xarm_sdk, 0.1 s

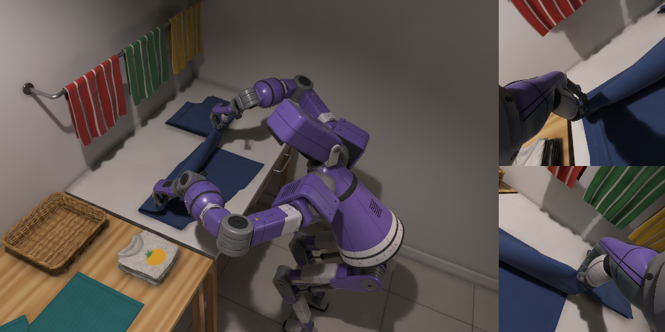R 593 -111 983, 14 0 -99, 99 -1 14, 0, tips 15 46 121, 17 60 125, 4 56 124, -12 53 122. L 604 280 899, 16 0 -99, -99 0 -16, 0, tips 17 -48 121, 26 -58 126, 4 -59 125, -13 -52 122. Base. Camera -40 1071 2032, 27 -67 -69, -91 -42 5
right.set_servo_cartesian([592.8, -111.4, 983.0, 171.9, 0.0, 89.6])
right.set_gripper_position(0)
right.move_thumb(15.1, 45.6, 121.3)
right.move_index(16.6, 59.7, 125.4)
right.move_middle(4.4, 56.0, 124.1)
right.move_ring(-12.1, 52.7, 121.9)
left.set_servo_cartesian([604.2, 280.3, 899.2, -170.6, 0.0, -90.3])
left.set_gripper_position(0)
left.move_thumb(16.6, -48.1, 121.2)
left.move_index(26.1, -58.1, 125.8)
left.move_middle(4.0, -58.7, 125.4)
left.move_ring(-12.6, -52.5, 122.1)
base.move(0.0, 0.0, 0.0)

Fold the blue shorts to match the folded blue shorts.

right.set_servo_cartesian([573.1, -111.3, 973.9, 173.0, 0.2, 89.6])
right.move_thumb(19.2, 71.8, 106.5)
right.move_index(19.9, 36.6, 115.5)
right.move_middle(4.8, 48.3, 120.2)
right.move_ring(-12.1, 52.6, 121.9)
left.set_servo_cartesian([598.4, 280.0, 895.2, -170.6, 0.0, -90.3])
left.move_thumb(19.9, -73.3, 106.6)
left.move_index(19.5, -36.5, 115.8)
left.move_middle(4.6, -48.2, 120.4)
left.move_ring(-12.6, -52.1, 122.0)
